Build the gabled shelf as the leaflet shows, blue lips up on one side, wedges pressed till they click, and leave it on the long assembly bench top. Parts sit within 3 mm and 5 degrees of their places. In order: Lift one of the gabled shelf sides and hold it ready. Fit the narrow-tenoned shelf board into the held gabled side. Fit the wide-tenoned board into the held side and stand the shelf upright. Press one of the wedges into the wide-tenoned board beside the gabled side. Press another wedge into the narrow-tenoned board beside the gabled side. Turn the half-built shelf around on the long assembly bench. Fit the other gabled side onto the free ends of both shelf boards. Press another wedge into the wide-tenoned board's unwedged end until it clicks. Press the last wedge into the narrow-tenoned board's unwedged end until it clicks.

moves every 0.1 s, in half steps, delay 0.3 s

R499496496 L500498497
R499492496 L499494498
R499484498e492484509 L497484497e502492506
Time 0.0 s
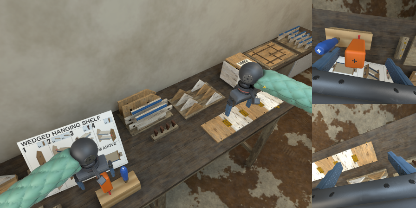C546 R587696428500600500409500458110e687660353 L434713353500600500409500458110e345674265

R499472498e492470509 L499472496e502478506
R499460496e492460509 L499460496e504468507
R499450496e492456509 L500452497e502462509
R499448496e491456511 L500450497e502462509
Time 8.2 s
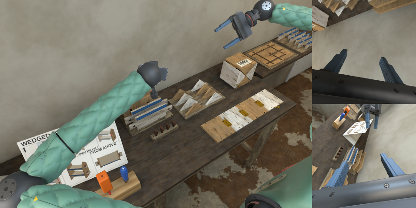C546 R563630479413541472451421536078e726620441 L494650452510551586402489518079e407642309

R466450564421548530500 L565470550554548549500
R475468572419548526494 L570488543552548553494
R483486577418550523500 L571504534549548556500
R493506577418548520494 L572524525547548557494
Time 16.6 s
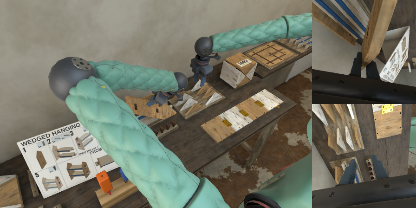C546 R543696476500600500554500416038e664611469 L484701444439576522467501405012e442589357

R399518479e385518508 L519524431498536499500e453542462
R402518482e388522503 L519530431498536499500e445558457
R402520482e390526497 L514538431500536500500e451554458
R405526481e390532493 L515546429500536500500e445574452
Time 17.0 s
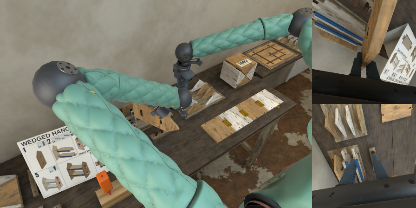C546 R523700473500600500554500416038e646612471 L489704433446576536445500417012e437588351

R416544483e397542493 L514558428500534500500e436604441
R429564487e407552492 L510572430500528500500e442614443
R451580492e426560492 L505586444500516500500e465602470
R473584494e445560493 L505590463500506500500e488586500
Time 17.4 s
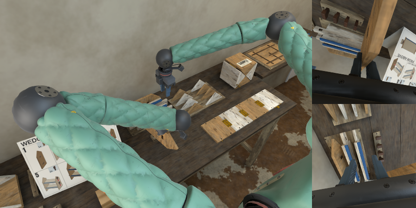C546 R499707469500600500554500416038e619617471 L493715416460576551422500438012e422606337

R494570498e466554497 L506572483e492584497
R504550501 L506552494499500502500e487582487
R506522499 L504526498e492548490
R502502497 L502506497e498518496
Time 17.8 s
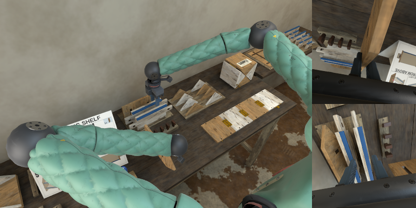C546 R489725467500600500554500416038e609627470 L494734405466576555416500446012e416626333

hold
hold
hold
hold
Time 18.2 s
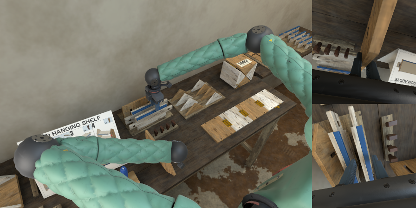C546 R489730467500600500554500416038e609629470 L494739405465576554416500446012e415633331

R504498501 L504494501
R508498503 L506494502
hold
hold
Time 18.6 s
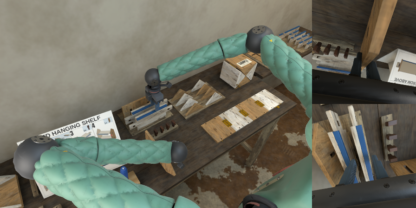C546 R489730467500600500554500416038e609629470 L494739405465576554416500446012e415632331

hold
R501512498 L499496497
R501530498 L497498498501500498500
R501540498
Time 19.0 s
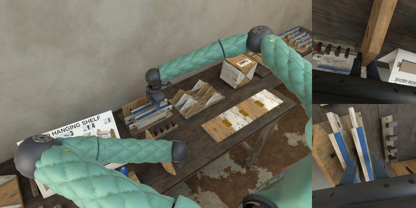C546 R490730468500600500554500416038e609629470 L494739406465576554416500446012e415632332

R501540498
R503538499e477532495
R504530498e477528495
R503514499500500500500e482520495
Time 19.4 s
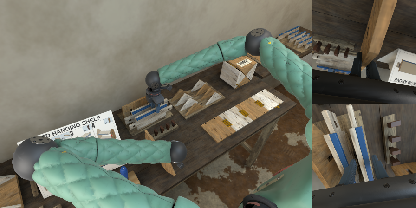C546 R490736468500600500554500416038e608633470 L493739405466576555416501446012e415633330

hold
hold
R504496498500500500462
hold
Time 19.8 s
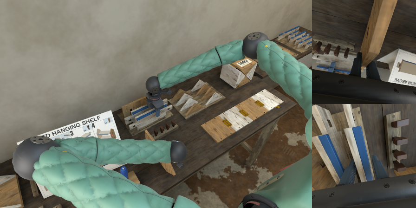C546 R490743468500600500554500416038e607636469 L494739405466576555416501446012e415632331

R503498499
hold
hold
hold
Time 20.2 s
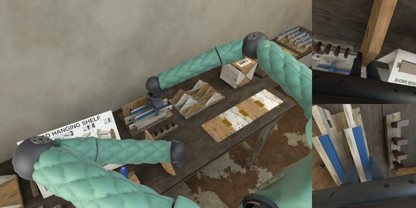C546 R490743468500600500554500416025e607636469 L494739405466576555416501446012e415632331

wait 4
R503494499
R503472499
R501444498
R502414497e500468500
R513402492e509456501
R542424475500502500500
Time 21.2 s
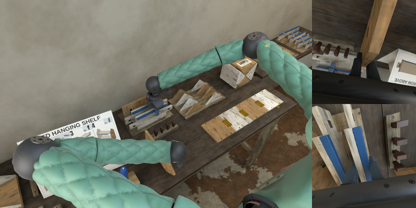C546 R490741468500600500554499416025e607635470 L493739405466576555416501446012e415632331

R574456460500504500500
R593484448500506500500e567494510
R597494446500508500500e567492508
R598500445498510499500e568496506
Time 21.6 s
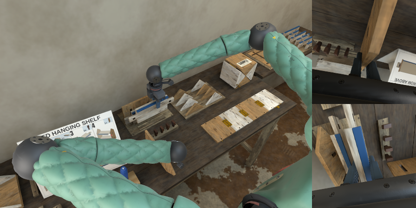C546 R496723464500600500553500415025e618623471 L493739405466576555416501446012e415632331

R595502442498510499500e566504505
R588510435500510500500e556508503
R581522426500510500500e542516501
R571532420498510499500e534522503
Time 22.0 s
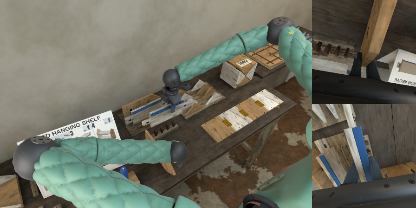C546 R517722453500600500547500412025e635620473 L494739405466576555416501446012e415632330

R562538419498510499500e518530502
R559542417500508500500e511530502
R560544415500508500500e511536502
R553540418500506500500e503538502
